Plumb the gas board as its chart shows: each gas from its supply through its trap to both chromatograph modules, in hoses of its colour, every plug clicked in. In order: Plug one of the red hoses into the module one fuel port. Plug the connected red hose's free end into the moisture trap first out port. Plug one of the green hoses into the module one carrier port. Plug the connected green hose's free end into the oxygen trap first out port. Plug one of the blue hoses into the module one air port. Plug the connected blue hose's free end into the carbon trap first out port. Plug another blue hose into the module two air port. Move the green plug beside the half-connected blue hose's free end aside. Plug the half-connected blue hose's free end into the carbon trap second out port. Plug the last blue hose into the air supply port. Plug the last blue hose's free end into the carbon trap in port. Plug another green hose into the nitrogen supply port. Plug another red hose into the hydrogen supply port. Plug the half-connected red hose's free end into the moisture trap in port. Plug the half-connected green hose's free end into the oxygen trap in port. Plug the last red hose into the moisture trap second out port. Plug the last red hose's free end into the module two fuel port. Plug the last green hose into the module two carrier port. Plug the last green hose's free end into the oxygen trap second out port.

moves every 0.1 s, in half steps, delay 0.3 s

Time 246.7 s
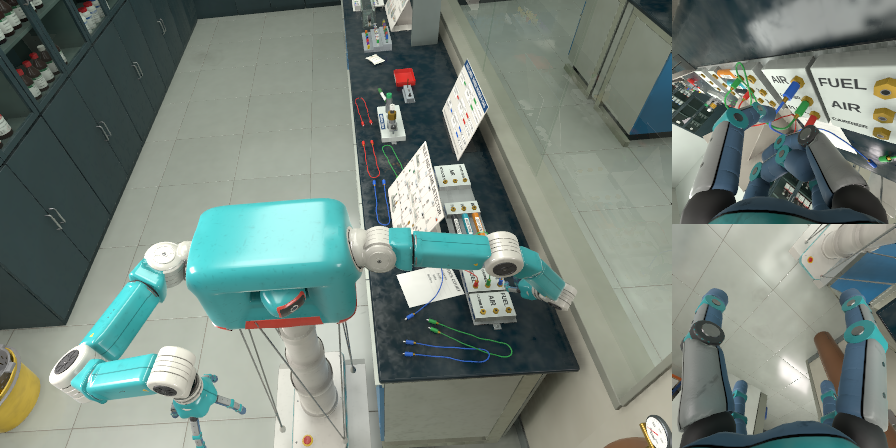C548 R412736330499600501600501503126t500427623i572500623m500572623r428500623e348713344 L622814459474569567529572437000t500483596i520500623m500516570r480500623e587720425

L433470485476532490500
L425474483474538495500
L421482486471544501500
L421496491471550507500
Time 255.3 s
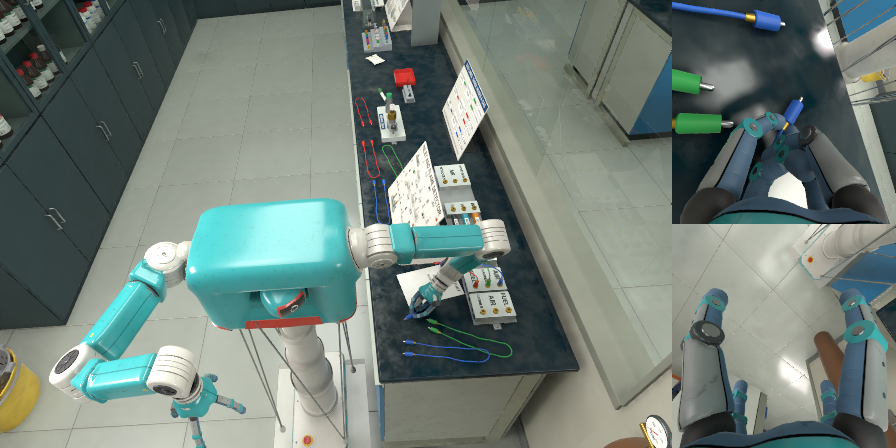C548 R411736330499600501600501503126t500427623i572500623m500572623r428500623e348713344 L540843448439571464439429463000t500483597i508500624m500517569r492500624e585738443

L500490500
L500480500
L499470502
L499466502
L499476502
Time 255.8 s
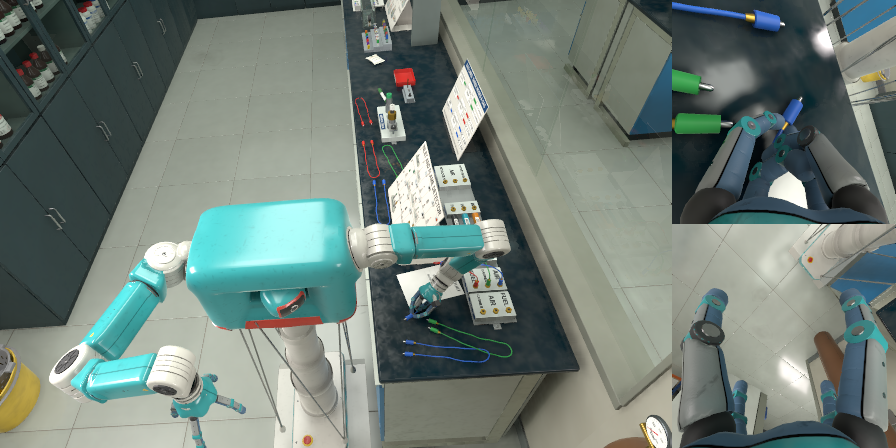C548 R411736330499600501600501503126t500427623i572500623m500572623r428500623e348713344 L540842448439571464439429463000t500483596i509500623m500516570r493500623e585737442

hold
hold
hold
L500478500
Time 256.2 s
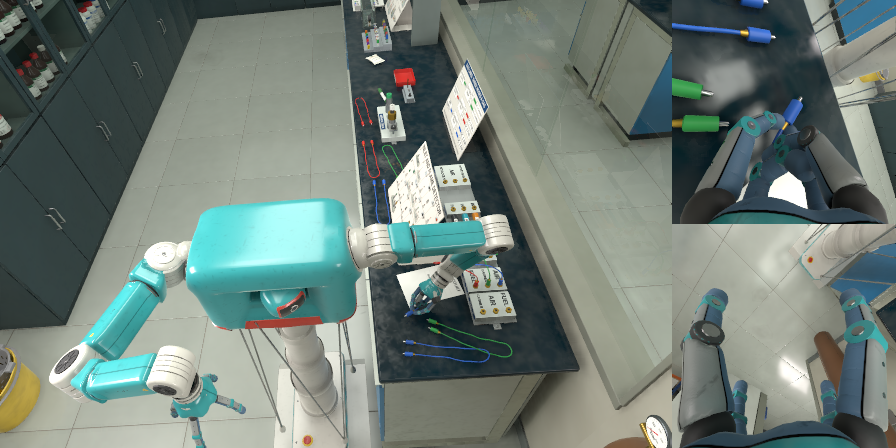C548 R411736330499600501600501503126t500427623i572500623m500572623r428500623e348713344 L540836448439571464439429463000t500483597i509500623m500517569r493500623e586732442

L501460503505498498500
L503460514519496495500
L505468530533494494500
L512468555542494492500
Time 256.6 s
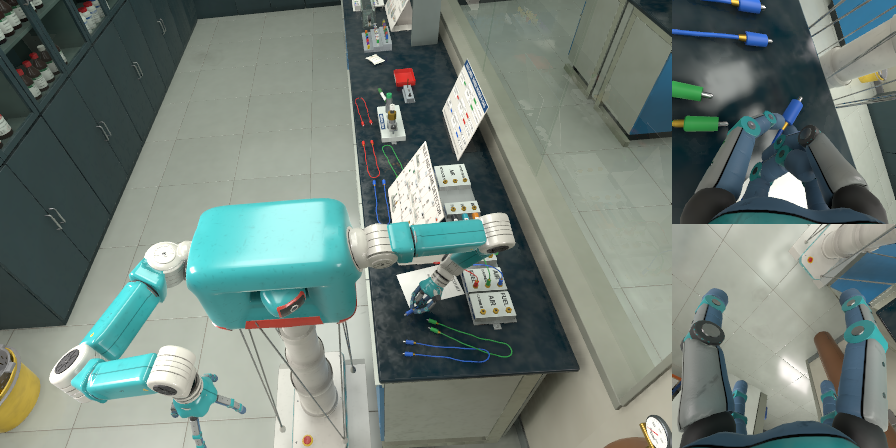C548 R411736330499600501600501503126t500427623i572500623m500572623r428500623e348713344 L540832449440572465439430462000t500483596i509500623m500516569r493500623e586728441

L516462581546492489500
L517460594542492487500
L520460597538492488500
L529458597539490486500
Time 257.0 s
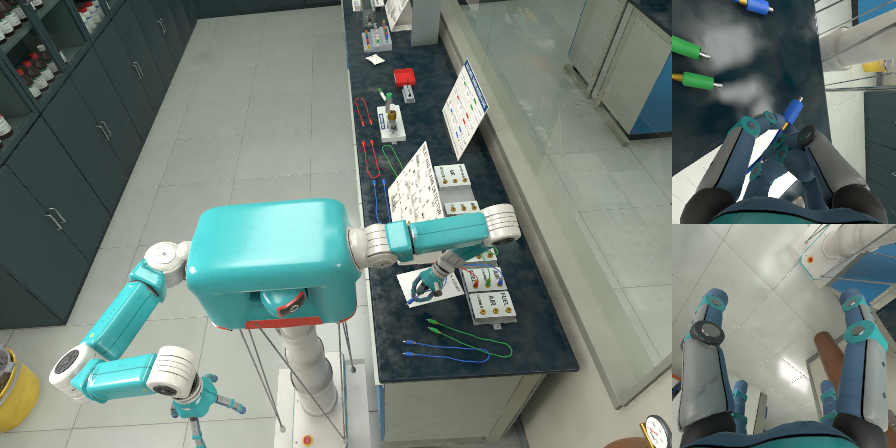C548 R411736330499600501600501503126t500427623i572500623m500572623r428500623e348713344 L543825460447583485438449441000t500483596i509500623m500516570r493500623e586717439

L539456588540490482500
L551454574540490478500
L561454556541490476500
L569456538537490474500
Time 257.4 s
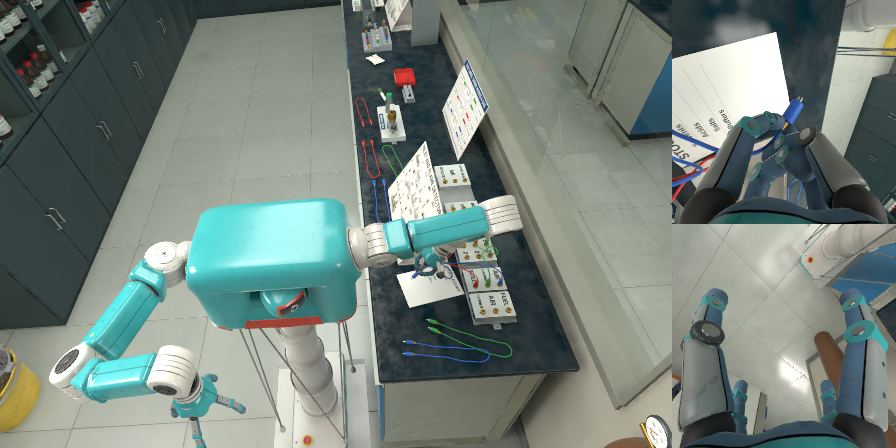C548 R411736330499600501600501503126t500427623i572500623m500572623r428500623e348713344 L550817481457590507438477425000t500483597i509500623m500517569r493500623e585709439

L572460524532490475500
L568466513527492477500
L566470508525492478500
L566470513525492476500
